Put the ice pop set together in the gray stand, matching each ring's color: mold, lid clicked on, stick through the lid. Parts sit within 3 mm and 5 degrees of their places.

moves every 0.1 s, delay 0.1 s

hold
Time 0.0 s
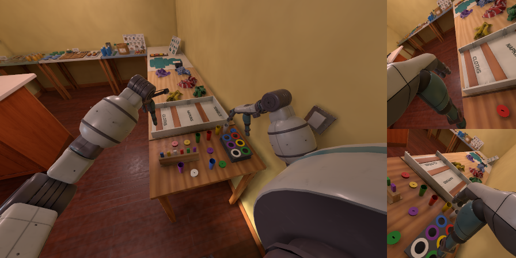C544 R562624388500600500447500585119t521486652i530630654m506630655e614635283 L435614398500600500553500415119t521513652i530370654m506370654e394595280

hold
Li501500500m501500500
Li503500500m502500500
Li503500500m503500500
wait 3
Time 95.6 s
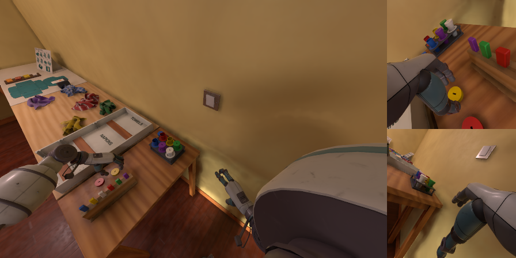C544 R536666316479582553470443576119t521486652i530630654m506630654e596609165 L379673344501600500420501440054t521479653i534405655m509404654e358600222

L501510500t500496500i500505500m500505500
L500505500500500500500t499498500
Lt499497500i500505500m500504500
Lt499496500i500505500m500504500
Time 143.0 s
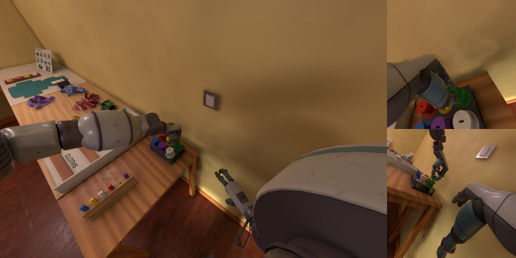C544 R536666316479582553470443576119t521486652i530630654m506630654e596610165 L470651384502600502452503412009t522463653i524422655m509444581e381553286

Lm500501507
L500499500m500499505
L500491500m500498504
L500480500t500501500m500500503
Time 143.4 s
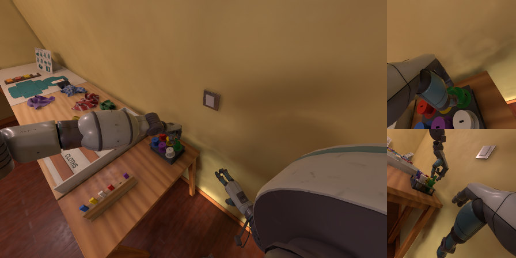C544 R536666316479582553470443576119t521486652i530630654m506630654e596610165 L470651384502600502452503412011t521464653i523419655m509445589e381553286

L496470496500497500500t500502500i500498500m500500502e491480495
L490468490500494500500m500501502e486479490
L480477481500489500500
L471491474499484500500
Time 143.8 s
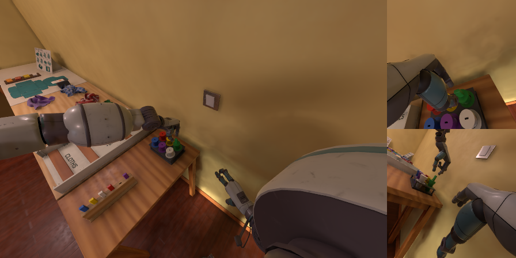C544 R536666316479582553470443576119t521486652i530630654m506630654e596609165 L467638381501600503458503409014t521466653i523418655m509445592e377546283

L466503470499481500500
L466505469499481500500e474511470
L467505469499481501500e477508471
L467505470499481501500e479508471
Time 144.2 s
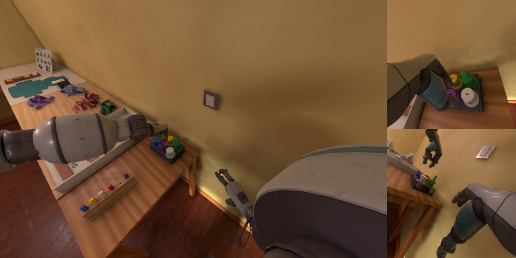C544 R537666316479582553470443576119t521486652i530630654m506630654e597609165 L454638368501600502484502401014t521466653i523418655m509446593e366549271

L468506469499481501500e480510471
L467506469499481501500e482509472
L466505470499481501500e483508472
L467505470499482500500e485507472
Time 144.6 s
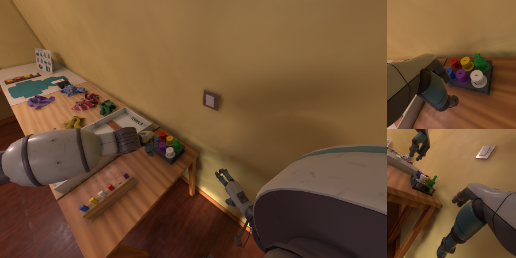C544 R536666316479582553470443576119t521486652i530630654m506630654e597609165 L439640355500600502512502401014t521466653i523418655m509446593e357554258

L467506469499482500500e486506473
L467506469499481501500e487505474
L467506469499481501500e489506474
L467505470499481501500e490505474
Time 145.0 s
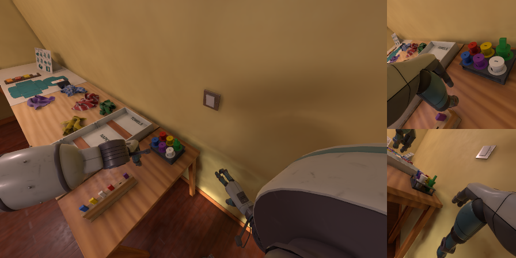C544 R536666316479582553470443576119t521486652i530630654m506630654e597609165 L425642341501600502539501408014t521466653i523418655m509446593e351556245

L467505470499481501500e490504474
L467506470499481500500e491505474
L467506470499481500500e491504473
L466506470498481501500e492503474
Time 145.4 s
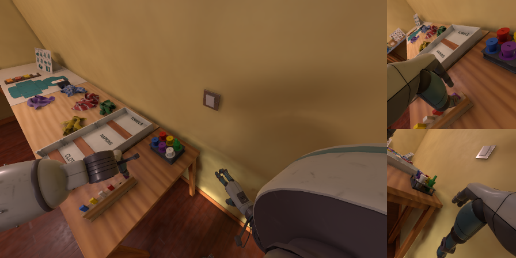C544 R536666316479582553470443576119t521486652i530630654m506630654e597609165 L411644328501600502564501423014t521466653i523418655m509446593e346558232

L469505472498483501500e494502476
L473505475499485500500e495502478
L479504480499488500500e497502484
L485504486499491501500e498501490
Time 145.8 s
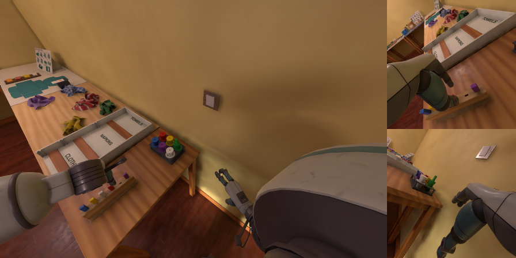C544 R536666316479582553470443576119t521486652i530630654m506630654e597609165 L398646317501600501581500441014t521466653i523418655m509446593e343560221

L492501494e499500496
hold
L501501500499500500500
hold
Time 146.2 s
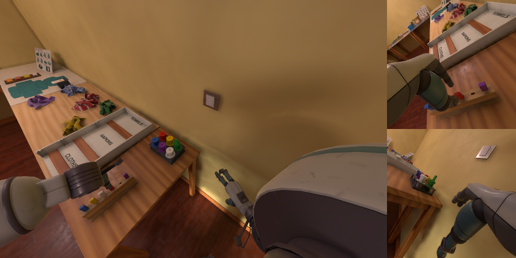C544 R536666316479582553470443576119t521486652i530630654m506630654e596609165 L395647314500600500584500445014t521466653i523418655m509446593e342560218

L500501500
L500509499500500501500
L501519499501500502500t500498500i500502500
L501523500t500496499i500505499
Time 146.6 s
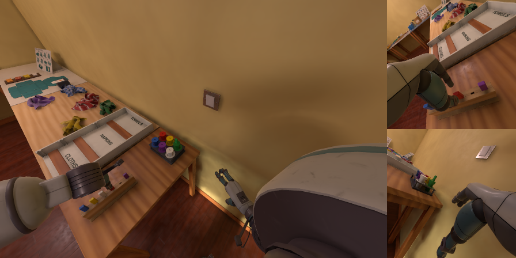C544 R536666316479582553470443576119t521486652i530630654m506630654e596610165 L395649314499600500584501446014t521466653i523418655m509446593e343561219

L501521500t500498500i500502500e503509503
L500516500t500496500i500504500e502505503
L501511500i500504500
L500506500t500496500i501506500
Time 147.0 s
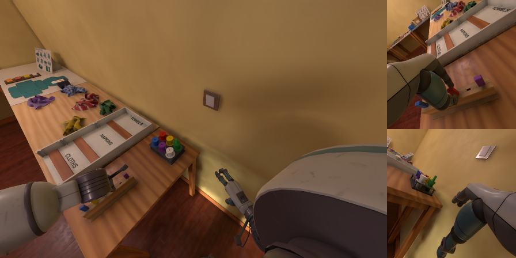C544 R536666316479582553470443576119t521486652i530630654m506630654e596610165 L395658314498600501584502446008t522462653i523422655m509446593e344565220

L499501500t500496500i501505500
Lt500496500i501505500
Lt500496500i501505500
Lt500496500i500501500
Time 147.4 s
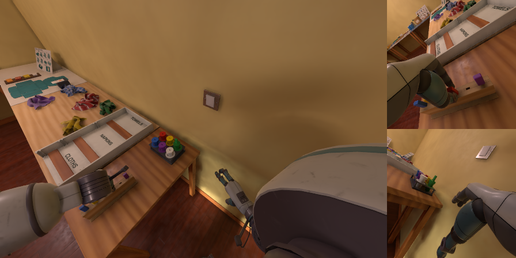C544 R536666316479582553470443576119t521486652i530630654m506630654e596610165 L395659314498600501584502446001t522458653i524428655m509446593e344566220

Lt500496499i500505498
Lt500491497i501510496m500500496
Lt501487495i502515494
Li502514495m500500496
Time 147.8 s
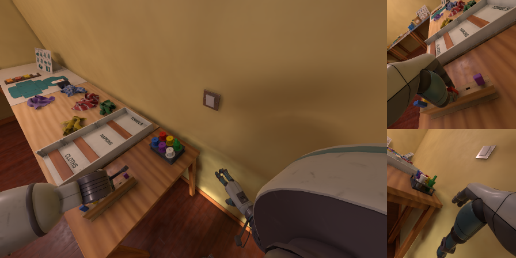C544 R536666316479582553470443576119t521486652i530630654m506630654e596610165 L395659314498600501584502446000t521456653i524429655m509446590e344566220

Li502514496m500500496
L501499500m500500496
L501490500m500500496
L500479500m500500496
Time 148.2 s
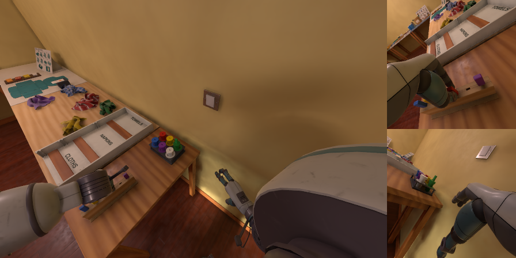C544 R536666316479582553470443576119t521486652i530630654m506630654e596610165 L395658314498600501584502446000t521456653i524429655m509446585e344566220

L500466500e496483496
L501458501t502487496m500500496e495478497
L503454508500503500500e496476500
L506457516500507500500e498477506
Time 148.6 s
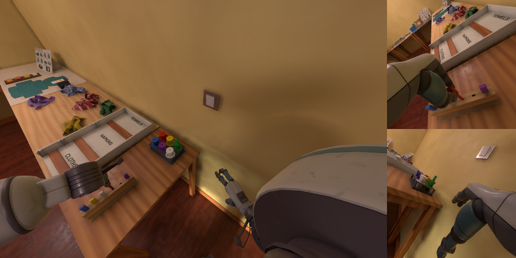C544 R536666317479582553470443576119t521486652i530630654m506630654e596610165 L395643315498600501584502445000t521456653i524430655m509445581e342560219

L512466527500512500500m500499498
L516479536499517500500
L518489541499519500500
L518494543500519499500e506493525
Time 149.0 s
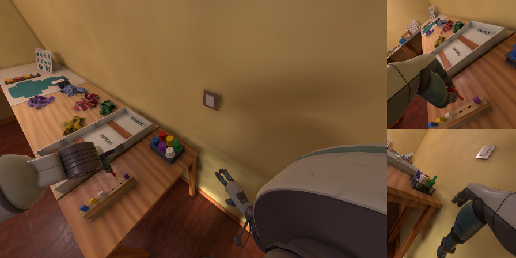C544 R536666316479582553470443576119t521486652i530630654m506630654e596610165 L401630327498600501571502429000t521456653i524430655m509444579e343552224

L518498542501519499500e507493525
L517500541501519500500e508496524
L518501541501519500500e509498524
L518501541501519499500e510498524
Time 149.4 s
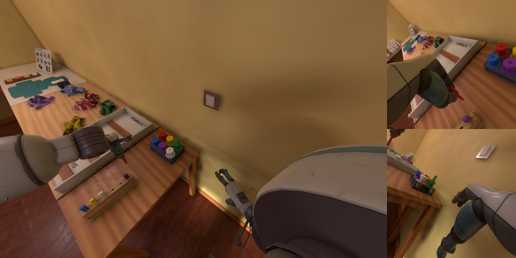C544 R536666316479582553470443576119t521486652i530630654m506630654e596610165 L409629345498600501548502412000t521456653i524430655m509444579e346549236

L518502542501519499500e510498524
L518502542501520499500e512497526
L518502541501520499500e513497526
L517501541501519499500e514497527
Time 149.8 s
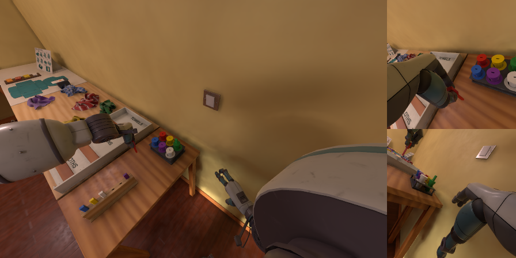C544 R536666316479582553470443576119t521486652i530630654m506630654e596610165 L417630363499600501521501402000t521456653i524430655m509444579e351548247

L517501541501519499500e516497529
L518502542501519499500e518497530
L518501542501519499500
L518502542501519500500
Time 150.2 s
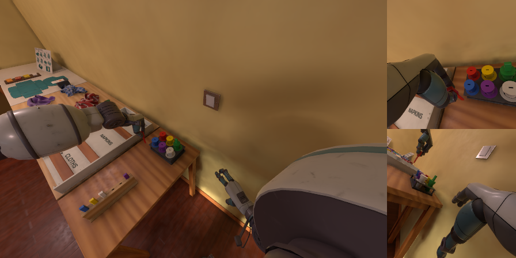C544 R536666316479582553470443576119t521486652i530630654m506630654e596609165 L424630380500600501493501400000t521456653i524430655m509444579e358546260

L517503542501519500500
L517503541501519499500
L516505538501517499500
L515509534501515500500
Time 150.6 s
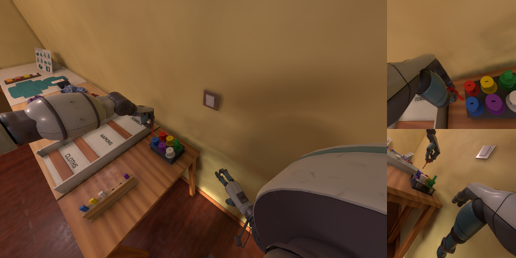C544 R536666316479582553470443576119t521486652i530630654m506630654e596609165 L432631398501600501465502406000t521456653i524430655m509444579e369547274

L512509526501512500500
L508507518501508500500e518512514
L503503509501504500500
hold
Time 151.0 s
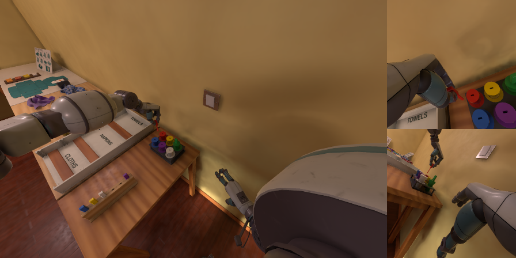C544 R536666316479582553470443576119t521486652i530630654m506630654e596610165 L436634408501600502451502413000t521456653i524430655m509444579e379554283

L499501499
hold
hold
hold
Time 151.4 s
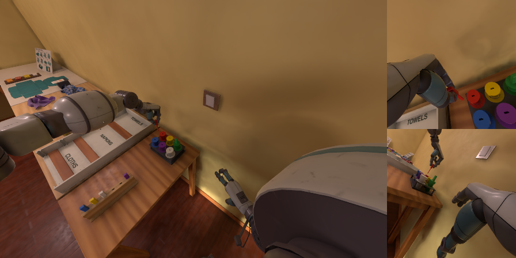C544 R536667317479582553470443576119t521486652i530630654m506630654e596610165 L436634409501600502450503413000t521456653i524430655m509444579e380555284

L508500494501501499500
L516500488503502498500
L517501488
L513503492
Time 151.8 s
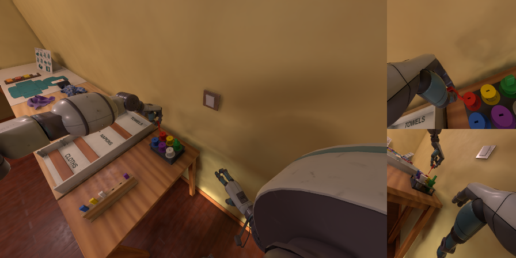C544 R536667317479582553470443576119t521486652i530630654m506630654e596610165 L441634406503600505449506414000t521456653i524430655m509444579e378555282

L508505497
L503507499
L500508500e501501501
L499509500
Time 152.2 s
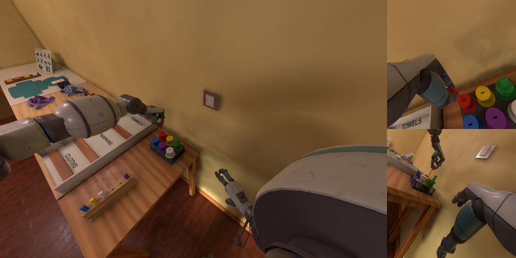C544 R536667316479582553470443576119t521486652i530630654m506630654e596610165 L443636404503600505449506414000t521456653i524430655m509444579e378556282

hold
hold
hold
hold
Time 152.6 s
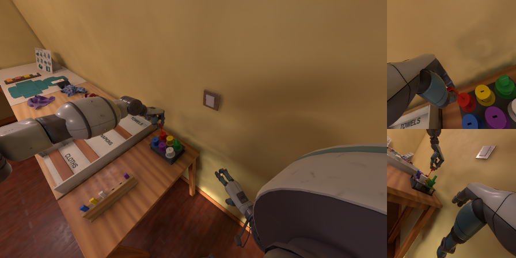C544 R536666317479582553470443576119t521486652i530630654m506630654e596610165 L443638404503600505449506414000t521456653i524430655m509444579e378556283

L500510500
L500518500
L501524500
L500521501
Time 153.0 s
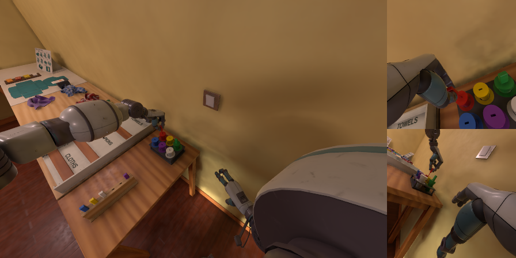C544 R536667316479582553470443576119t521486652i530630654m506630654e596610165 L443644404503600504449505414000t521456653i524430655m509444579e379559283

L500517500
L499511499t502490497i502511496e502503501
L499506500t501497499i501504499
L500504500t500501500i500499500
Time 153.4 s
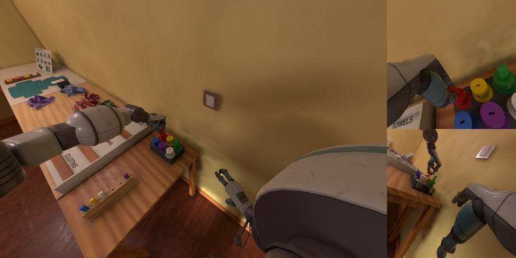C544 R536666317479582553470443576119t521486652i530630654m506630654e596610165 L443650404503600505449506414000t522457653i524430655m509444579e380563283

hold
Li500499500
Lt500501500i500499500
Lt500503500i499497500
Lt500508500i499491499m500501503
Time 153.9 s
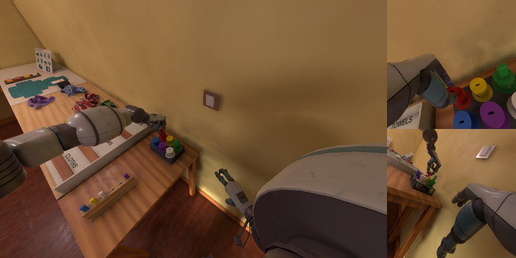C544 R536667317479582553470443576119t521486652i530630654m506630654e596610165 L443651404503600505449506414002t521458653i524428655m509444578e381563283

Li499492499m500500505
Lt500503500i499495500m500503507
Lt500499500m500501508
Lm500499506
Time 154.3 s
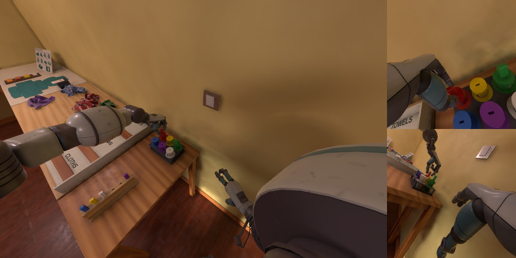C544 R536667317479582553470443576119t521486652i530630654m506630654e596610165 L443651404503600505449506414012t521465653i523419655m509446583e381563283

L500495500i500501500m500499505
L500485500
L498473499500499500500t500503501i500498500m500500503
L497464496500498500500e489475496
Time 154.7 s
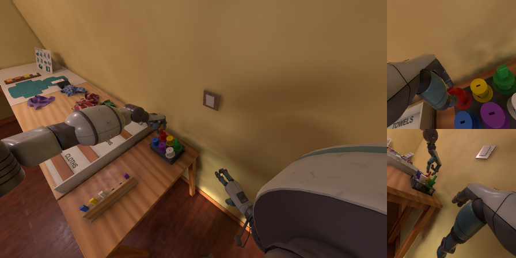C544 R536667316479582553470443576119t521486652i530630654m506630654e596610165 L443648404503600505449506414010t521464653i523420655m509446591e380562283

L491469485500494500500t500502500
L483483470499488500500
L476497459499483500500
L474502456499482500500m500500501
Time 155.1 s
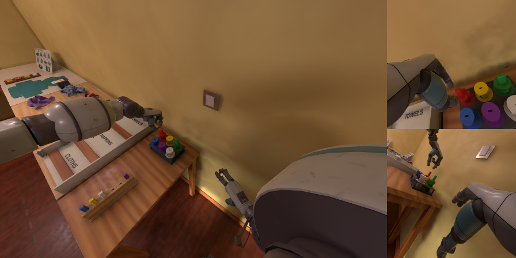C544 R536666316479582553470443576119t521486652i530630654m506630654e596610165 L439636398502600505458505409014t521466653i523418655m509446592e372551277

L475503456499482500500
L476504457499482500500
L476505457499482500500e476507464
L475504457498482500500e479505465
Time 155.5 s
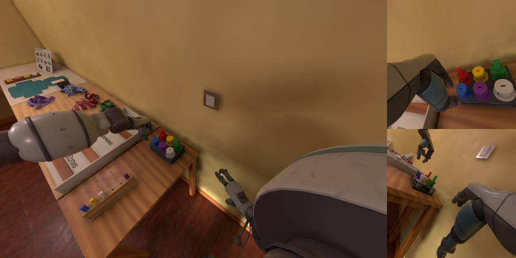C544 R536666316479582553470443576119t521486652i530630654m506630654e597609165 L429637379501600505484505401014t521466653i523417655m509446593e359551261

L475504457498482500500e481506465
L475504458498482500500e483507465
L475506457498482500500e485508465
L475504457499482501500e487506465
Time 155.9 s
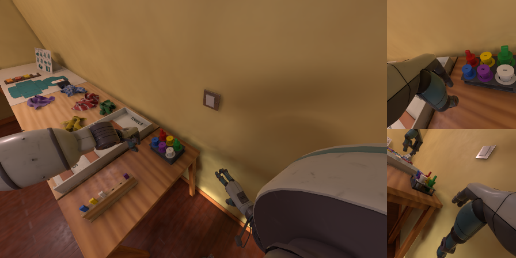C544 R536666316479582553470443576119t521486652i530630654m506630654e597609165 L418639360500600504511504401014t521466653i523417655m509446593e350554245

L475504457498482501500e488505466
L475505457498482500500e489504467
L475506457498482500500e490504467
L474505457498482500500e492504467
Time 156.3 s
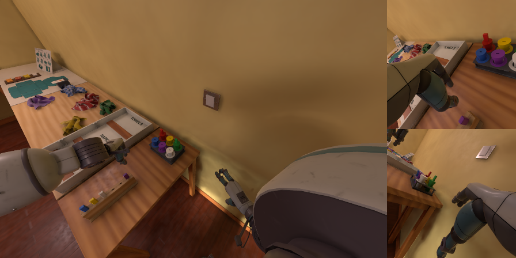C544 R536666316479582553470443576119t521486652i530630654m506630654e597609165 L407640341500600503537503407014t521466653i523417655m509446593e345557229

L474504457498482500500e493503467
L475505457498482500500e494502467
L475505457498482500500e495501467
L474505458498482500500e496500467
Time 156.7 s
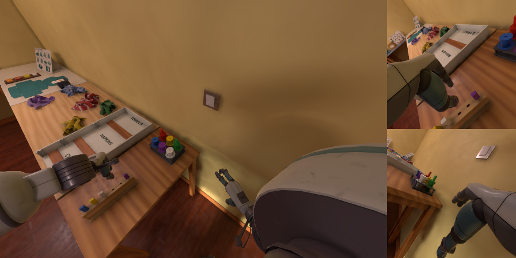C544 R536666316479582553470443576119t521486652i530630654m506630654e597609165 L396642322500600502560502420014t521466653i523417655m509446593e341558213

L475506459498483500500e497501468
L478507462498484500500e498501471
L482508469498487500500e499501478
L487509479499491500500
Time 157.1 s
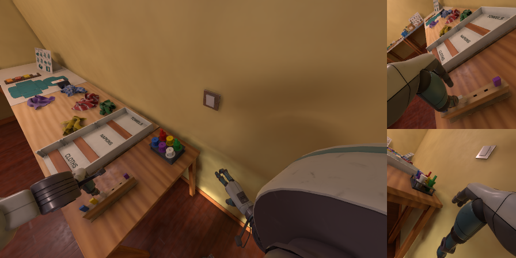C544 R536666316479582553470443576119t521486652i530630654m506630654e597609165 L386644305500600501579501438014t521466653i523417655m509446593e340559198

L493509489499495500500
L497504496
hold
hold
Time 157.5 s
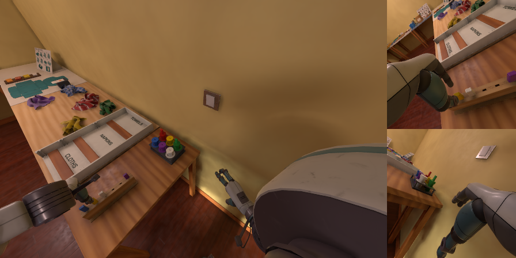C544 R537666316479582553470443576119t521486652i530630654m506630654e597609165 L382647299500600501584500445014t521466653i523417655m509446593e340559193

hold
L501511499500500501500
L501521499501500502500t500499500i500503500
L501524499i500503499
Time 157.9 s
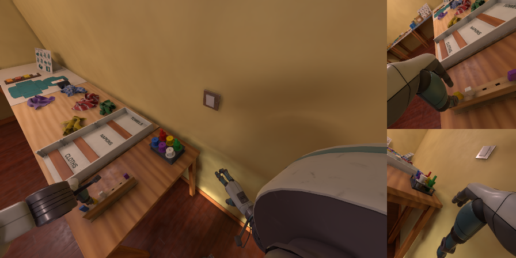C544 R536666316479582553470443576119t521486652i530630654m506630654e596609165 L382650298499600500584501445014t521466653i523417655m509446593e340560194

L500520500t501494499i501507498m500500497
L500515500t500498500i500503500m499500500e501504503
L500511500t500497501i500502501e501501503
L500505500t500498501i500501501m500500501
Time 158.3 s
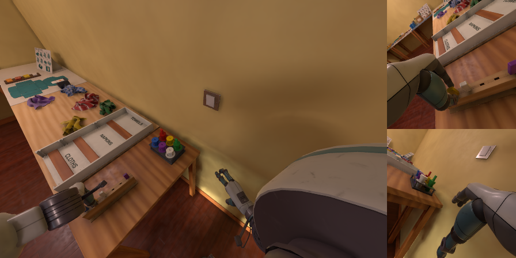C544 R536666316479582553470443576119t521486652i530630654m506630654e596609165 L382658299498600501584502445008t522463653i524423654m508446592e341564196

Lt500496500i501505500
Lt500494500i501505500
Lt500494500i501505500
Li500505500
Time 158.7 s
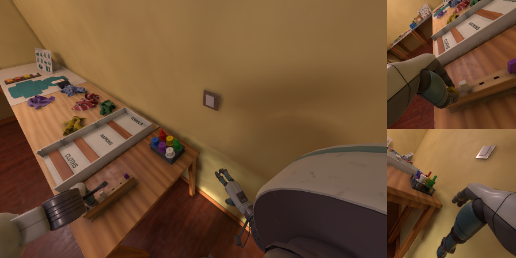C544 R536667317479582553470443576119t521486652i530630654m506630654e596610165 L382659299498600501584502445001t522458654i524427655m509446593e341565196

Lt500498499i500503499
Lt500493497i501508497m500500498
Lt501487495i502512495m500501496
Lt501486495i502513495
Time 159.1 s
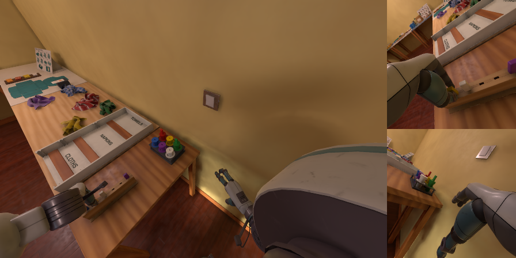C544 R536667317479582553470443576119t521486652i530630654m506630654e596610165 L382659299498600501584502445000t522457653i524429655m509446592e341565196

Lm500500496
L500498500t501487496m500500496
L500489500m500500496
L500478500m500500496
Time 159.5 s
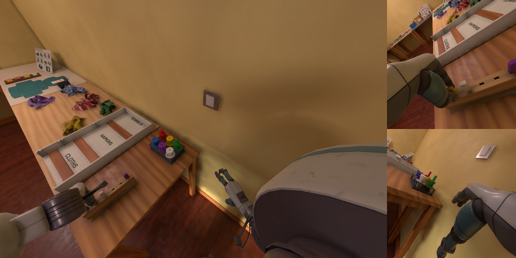C544 R536667317479582553470443576119t521486652i530630654m506630654e596610165 L382658299498600501584502445000t522456653i524429654m509446586e341565196

L500466501
L501457502500501500500m500500496e496481495
L505452507500504500500e496478500
L510453515499506500500m500499497e497481508
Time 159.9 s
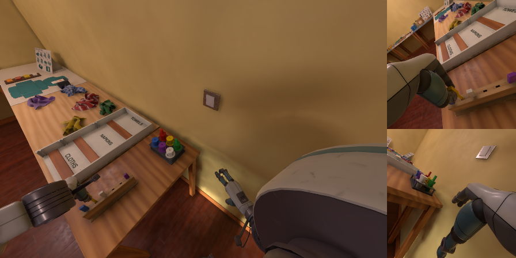C544 R536666316479582553470443576119t521486652i530630654m506630654e597609165 L383642299498600502583502444000t521456653i524429654m509446582e340559193

L518467528499511500500e499488522
L526485538500516500500e501495534
L530497543500519500500m500499499e503500539
L530499545500519500500e504500539
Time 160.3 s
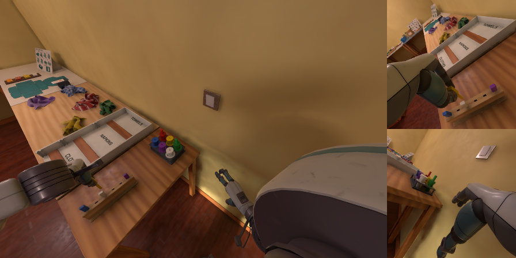C544 R536666316479582553470443576119t521486652i530630654m506630654e596609165 L391631312498600501571502430000t521456653i524429654m509445580e339553202

L530501544500519499500e506500539
L530503543500519499500e507501538
L530502543501519499500e508501537
L530501544501519500500e509500537
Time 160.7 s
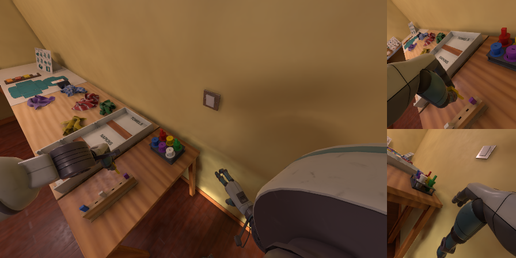C544 R536666316479582553470443576119t521486652i530630654m506630654e596610165 L404631331499600501548501412000t521456653i524429654m509444579e342554220

L530502544501519499500e511500537
L530501545501519499500e513499537
L530502544501519499500e514498537
L530502544501519499500e516498537
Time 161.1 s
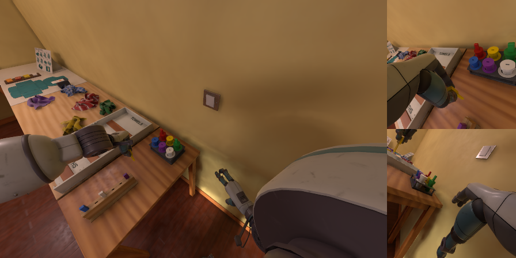C544 R536666316479582553470443576119t521486652i530630654m506630654e596610165 L417631350499600501522501402000t521456653i524429654m509444579e347553237

L529502544501519499500e517498537
L529501544501519500500e520496538
L530503544501519500500e522496538
L530501544501519499500e524496538
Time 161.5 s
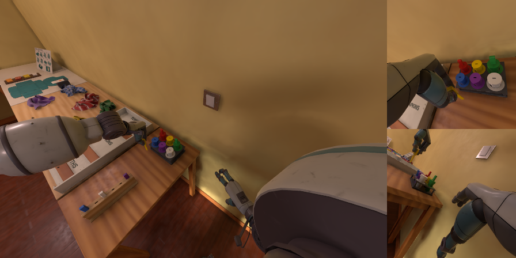C544 R536666316479582553470443576119t521486652i530630654m506630654e596610165 L430632369499600501494501400000t521456653i524429654m509444579e355551254

L530503544501519499500e526497538
L529503544501518499500e529498538
L527503541501517499500e530500535
L524503536501515499500
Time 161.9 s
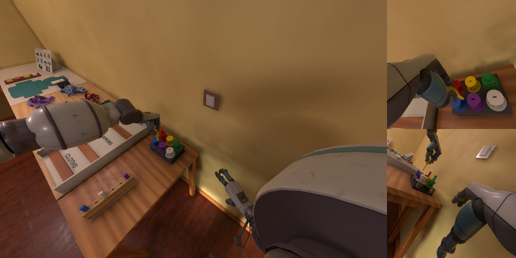C544 R536666316479582553470443576119t521486652i530630654m506630654e596610165 L443633387500600501467501406000t521456653i524429654m509444579e366549271

L518504527501512500500
L511503518501508500500
L505501509
hold
